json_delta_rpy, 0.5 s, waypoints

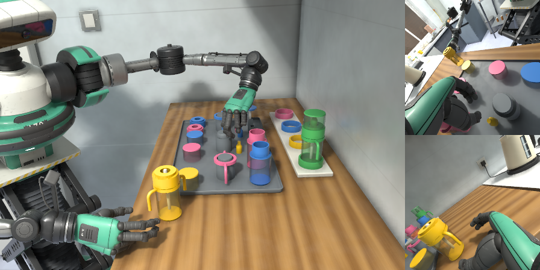R 549 23 47, -2 94 -34, 100 3 0, 74, tips 15 2 124, 24 91 125, 6 92 125, -10 40 66, -21 39 60. L 488 445 90, 1 -1 -100, -4 100 -1, 24, tips 15 -27 125, 24 -66 125, 6 -66 125, -10 -41 66, -21 -39 60. Base. Camera 1083 -321 516, -63 66 -41, 74 67 -5

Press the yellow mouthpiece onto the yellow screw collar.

{"right": {"position": {"x": 0.0, "y": 0.3, "z": -0.4}, "thumb": {"thumb_x": 0.3, "thumb_y": 0.3, "thumb_z": 0.0}, "index": {"index_x": 0.0, "index_y": -0.1, "index_z": -0.1}, "middle": {"middle_x": 0.0, "middle_y": -0.3, "middle_z": 0.0}, "ring": {"ring_x": -0.1, "ring_y": 0.0, "ring_z": -0.3}, "little": {"little_x": 0.1, "little_y": -0.2, "little_z": 0.1}}, "left": {"position": {"x": -5.3, "y": 32.9, "z": -21.6}, "rotation": {"roll": 0.5, "pitch": -0.3, "yaw": 5.9}, "thumb": {"thumb_x": 0.2, "thumb_y": 0.0, "thumb_z": 0.0}, "index": {"index_x": 0.2, "index_y": 0.5, "index_z": 0.2}, "middle": {"middle_x": 0.0, "middle_y": -0.2, "middle_z": 0.1}, "little": {"little_x": -0.6, "little_y": -0.1, "little_z": 0.2}}}
